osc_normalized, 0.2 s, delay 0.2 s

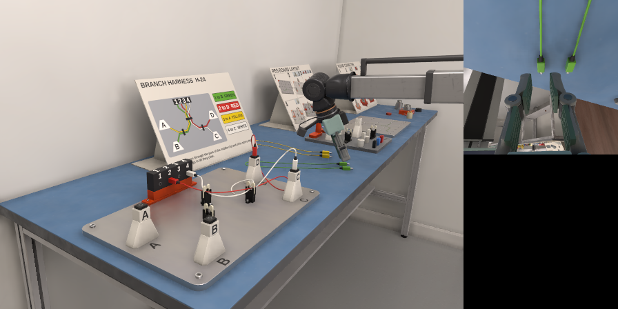R 739 3 51, -36 -24 -90, 56 -83 0, 23. Base. Camera 391 1114 383, 54 -79 -29, -82 -57 2

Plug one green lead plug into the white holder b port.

[-0.004, -0.003, -0.024, 0.000, 0.000, -0.005, 0.51, 0.000, 0.000, 0.000]
